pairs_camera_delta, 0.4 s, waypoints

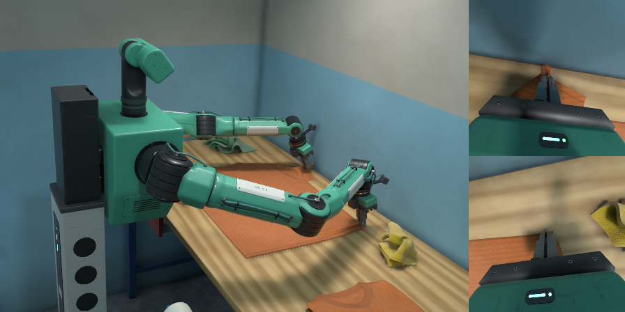R 446 230 1866, 14 88 45, 47 35 -81, 3. L 312 41 2293, 34 78 52, 45 35 -82, 3. Base. Camera 1696, 6 -93 -37

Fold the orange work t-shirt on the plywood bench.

R: position x=-8 y=-21 z=-15 rotation rx=+1.6 ry=+1.3 rz=-2.8 grip=-3 | L: position x=-16 y=-38 z=-25 rotation rx=+0.9 ry=+0.7 rz=-1.5 grip=-2
